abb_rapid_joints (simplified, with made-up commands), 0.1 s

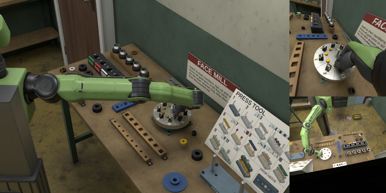R joints -51 91 40 64 103, 302 -670 887, 0 32 -95, 100 -1 0, 0, tips 15 41 125, 17 52 126, 6 43 68, -10 41 61. Torso joints 666. Base. Camera -1043 -579 2063, 78 3 -62, 4 -100 -1
MoveAbsJ [-51.3,91.1,40.2,64.3,103.1], v10, fine, tool0;
g_MoveTo 0.0;
Set_thumb [14.8,41.2,124.6];
Set_index [16.6,52.0,125.7];
Set_middle [6.0,43.5,68.4];
Set_ring [-9.8,40.8,60.8];
Set_torso [666.1];
Set_base [0.0,0.0,0.0];

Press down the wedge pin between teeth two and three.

MoveAbsJ [-51.4,91.2,40.4,64.3,102.9], v20, fine, tool0;
g_MoveTo 0.4;
Set_thumb [15.7,46.7,122.8];
Set_index [17.1,46.4,124.3];
Set_middle [6.0,43.4,69.0];
Set_ring [-9.9,40.8,60.7];
